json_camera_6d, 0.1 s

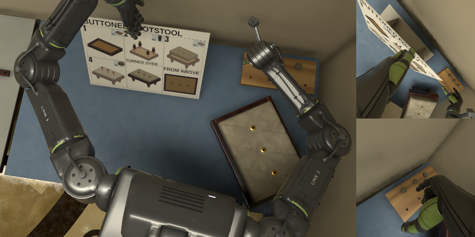R 272 -202 1129, -26 7 96, 93 -25 27, 55, tips 15 -1 124, 15 94 125, 6 44 75, -10 40 66, -21 39 60. L -49 -281 911, 88 23 42, 44 -3 -90, 30, tips 55 -104 75, 27 -144 97, 4 -154 102, -18 -145 98, -40 -123 85. Base. Camera 1236, 0 -18 -98
{"right": {"position": [0.272, -0.202, 1.129], "rotation": [-0.256, -0.967, 0.000, 0.932, -0.246, 0.267], "gripper": 0.055, "thumb": [0.015, -0.001, 0.124], "index": [0.015, 0.094, 0.125], "middle": [0.006, 0.044, 0.075], "ring": [-0.010, 0.040, 0.066], "little": [-0.021, 0.039, 0.060]}, "left": {"position": [-0.049, -0.281, 0.911], "rotation": [0.196, -0.973, 0.125, 0.439, -0.027, -0.898], "gripper": 0.030, "thumb": [0.055, -0.104, 0.075], "index": [0.027, -0.144, 0.097], "middle": [0.004, -0.154, 0.102], "ring": [-0.018, -0.145, 0.098], "little": [-0.040, -0.123, 0.085]}, "base": [0.000, 0.000, 0.000]}

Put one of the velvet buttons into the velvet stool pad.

{"right": {"position": [0.295, -0.210, 1.167], "rotation": [-0.320, -0.945, 0.062, 0.934, -0.304, 0.189], "gripper": 0.040, "thumb": [0.015, 0.010, 0.115], "index": [0.015, 0.080, 0.111], "middle": [0.006, 0.044, 0.075], "ring": [-0.010, 0.040, 0.066], "little": [-0.020, 0.039, 0.060]}, "left": {"position": [-0.049, -0.282, 0.911], "rotation": [0.197, -0.972, 0.125, 0.439, -0.027, -0.898], "gripper": 0.030, "thumb": [0.055, -0.104, 0.075], "index": [0.027, -0.144, 0.097], "middle": [0.004, -0.154, 0.102], "ring": [-0.018, -0.144, 0.098], "little": [-0.040, -0.123, 0.085]}, "base": [0.000, 0.000, 0.000]}
